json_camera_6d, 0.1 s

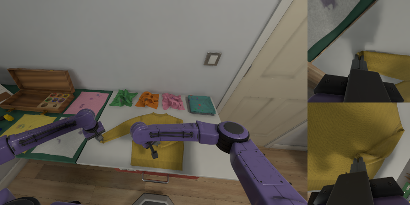R 19 224 644, 36 47 80, 77 -64 3, 4. L -320 218 683, 0 69 72, 81 -42 40, 4. Base. Head 6 46. Camera 1454, 0 -70 -72
{"right": {"position": [0.019, 0.224, 0.644], "rotation": [-0.530, -0.607, 0.593, 0.769, -0.639, 0.034], "gripper": 0.004}, "left": {"position": [-0.320, 0.218, 0.683], "rotation": [-0.580, -0.587, 0.565, 0.814, -0.418, 0.402], "gripper": 0.004}, "base": [0.000, 0.000, 0.000], "head": [0.100, 0.799]}

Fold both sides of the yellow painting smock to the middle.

{"right": {"position": [0.017, 0.226, 0.648], "rotation": [-0.547, -0.599, 0.585, 0.758, -0.651, 0.042], "gripper": 0.006}, "left": {"position": [-0.320, 0.220, 0.686], "rotation": [-0.581, -0.584, 0.566, 0.814, -0.417, 0.405], "gripper": 0.006}, "base": [0.000, 0.000, 0.000], "head": [0.101, 0.799]}
